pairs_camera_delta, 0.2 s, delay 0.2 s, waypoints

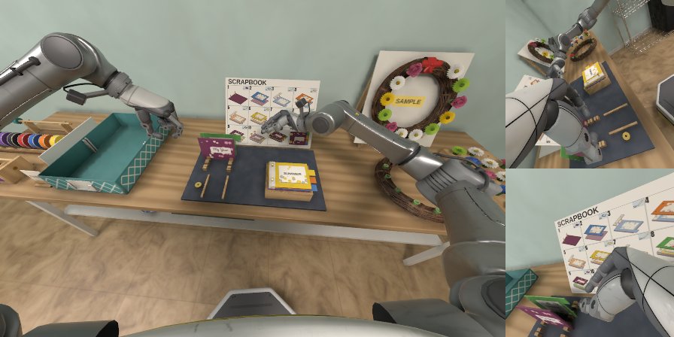R 46 -154 658, -84 35 41, 7 -68 73, 4, tips 16 36 134, 17 66 135, 7 47 80, -11 44 71. L -254 -94 512, 1 66 75, -100 6 -4, 15, tips 16 -29 122, 18 -73 123, 7 -47 80, -11 -44 71. Base. Head -3 48. Camera 565, 0 -67 -75

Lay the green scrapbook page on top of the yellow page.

R: position x=-65 y=+5 z=+36 rotation rx=+6.0 ry=+0.7 rz=+0.7 grip=+1 thumb thumb_x=+0 thumb_y=+0 thumb_z=+0 index index_x=+1 index_y=+0 index_z=+0 middle middle_x=+0 middle_y=+0 middle_z=+0 ring ring_x=+0 ring_y=+0 ring_z=-1 | L: position x=-13 y=-2 z=+2 rotation rx=-0.2 ry=-0.3 rz=+0.3 grip=+1 thumb thumb_x=+0 thumb_y=+0 thumb_z=+0 index index_x=+0 index_y=+0 index_z=+1 middle middle_x=+0 middle_y=+0 middle_z=+0 ring ring_x=+0 ring_y=+0 ring_z=+0 | base forward=+0 left=+0 turn_left=+0.0 | head pan=+0.2 tilt=-0.1
